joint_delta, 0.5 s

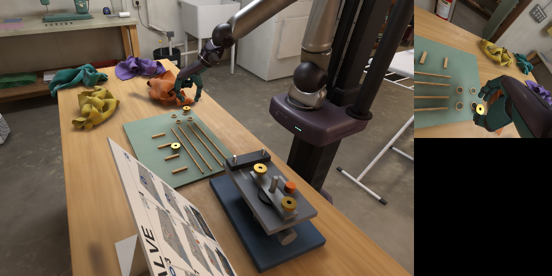R joints -6 7 -26 118 -11 20 21, 475 -145 80, 0 1 -100, 86 -51 -1, 33, tips 15 23 125, 24 71 125, 7 71 125, -10 40 66, -22 39 59. Torso joints 544. Base. Camera 793 585 492, -38 -71 -59, -89 46 1

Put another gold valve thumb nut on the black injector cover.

R470558435504440457627499t500500500i500500500m500500500r500500500l500500500 B500500500
